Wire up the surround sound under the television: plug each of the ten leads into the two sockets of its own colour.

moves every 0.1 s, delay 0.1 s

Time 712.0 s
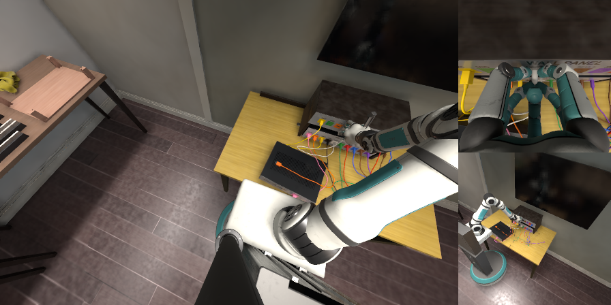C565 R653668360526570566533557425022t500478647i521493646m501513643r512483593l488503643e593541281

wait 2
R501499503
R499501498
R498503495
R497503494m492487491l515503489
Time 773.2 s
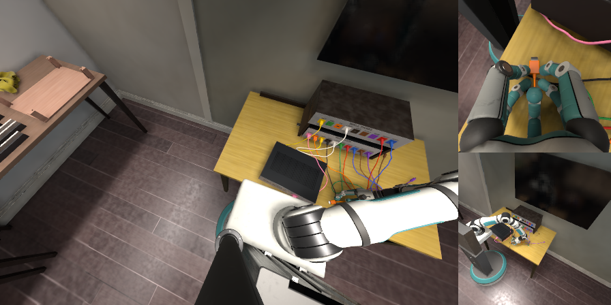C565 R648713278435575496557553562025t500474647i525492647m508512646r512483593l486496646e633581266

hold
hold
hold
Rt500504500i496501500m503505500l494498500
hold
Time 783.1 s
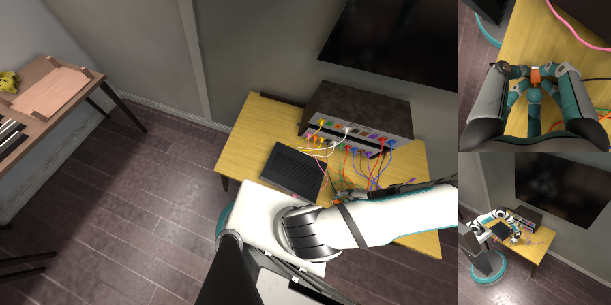C565 R646712277464593500574528562031t500474647i525492647m513519648r512483593l482495647e623563265

Rm500499499l499499500
Rm498497499l501500499
hold
Rm498497500
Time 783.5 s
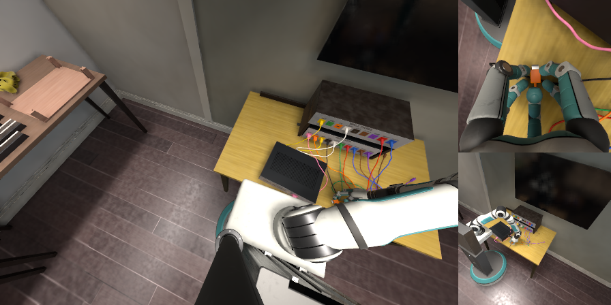C565 R646712277464593500574528562030t500474647i525492647m513518647r512483593l481494647e623563265

hold
hold
R502500501500500507500
R506500501499499513500
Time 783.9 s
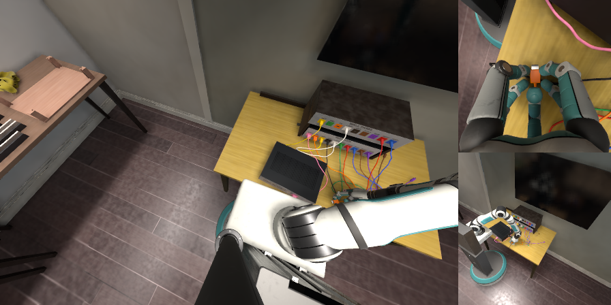C565 R647712278460592500572531562029t500474647i525492647m512516647r512483593l481494647e625565265

R508500501498499516500
R508501502498499515500
R505503501499499512500
R502505500500500508500
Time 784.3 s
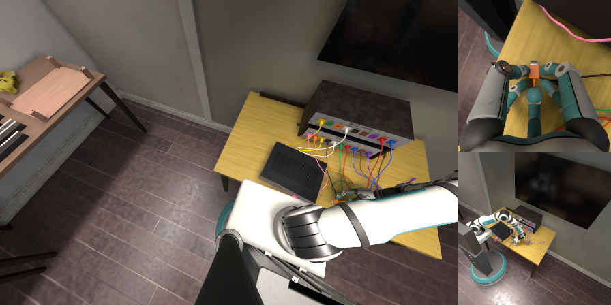C565 R649713278442581497563547562029t500474647i525492647m512516647r512483593l481494647e631577266

R500503500500500504500
R499500500500500501500
hold
hold
hold
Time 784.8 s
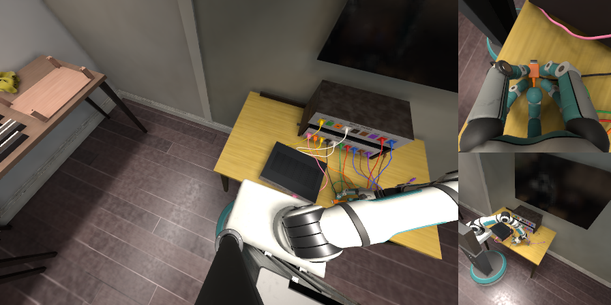C565 R649713278439579497561550562029t500474647i525492647m512516647r512483593l481494647e632580266

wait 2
R499500499
R498501499
hold
Rl499499500
hold
Rm501501499l498499500
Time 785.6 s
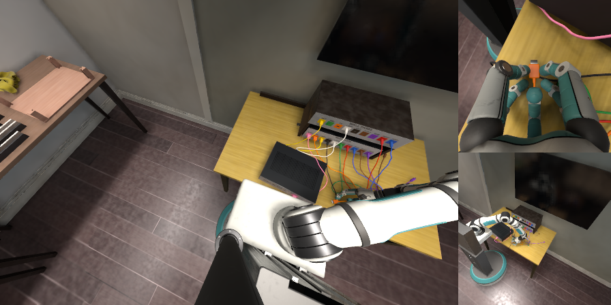C565 R649714278439579497561550562029t500474647i525492647m512516647r512483593l481493647e632580266

Rl508503500
Rm495494500l508503500
Rm495494500
Rm495493500l508503499
Rm495493499l507502499
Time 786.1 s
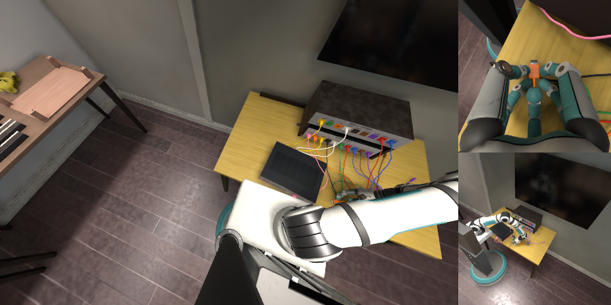C565 R649714278439579497561550562025t500474647i525492647m508511647r512483593l489496647e632580266

Rm497495500l504501500
hold
Rm496495499l502502499
Rm495494498l504503497
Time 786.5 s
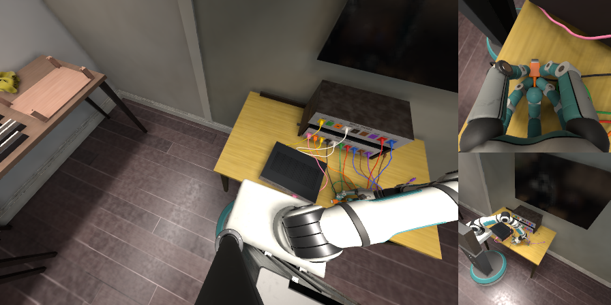C565 R649714278439579497561550562022t500474647i525492647m506508648r512483593l491496648e632580266

Rm494493496l505504496
Rm493493495l506505495
Rl507507494
Rm496497496l509508493
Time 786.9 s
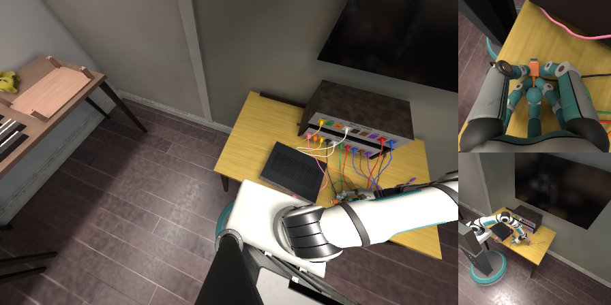C565 R649714278439579497561550562021t500474647i525492647m504506648r512483593l490496647e632580266

Rm499498497l507503496
Rm500499498l511505493
Rm498497496l515506490
Rm495494494l515507489
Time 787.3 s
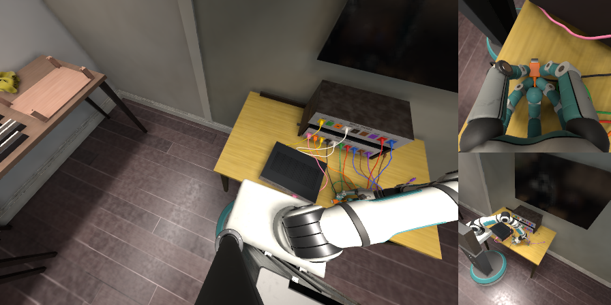C565 R649714278439579497561550562023t500474647i525492647m507508647r512483593l493497646e632580266

Rm490491492l515507489
Rm487488490l514508489
hold
hold
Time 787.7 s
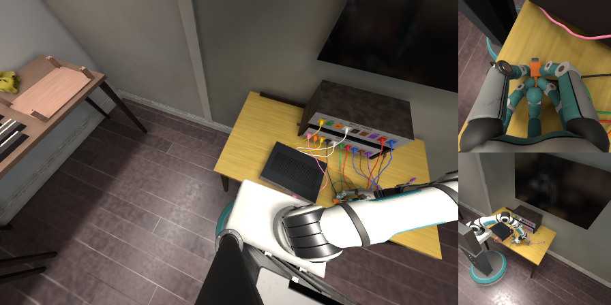C565 R649714278439579497561550562023t500474647i525492647m508507646r512483593l495497645e632580266

hold
hold
R499495500
R499491500
R499487500
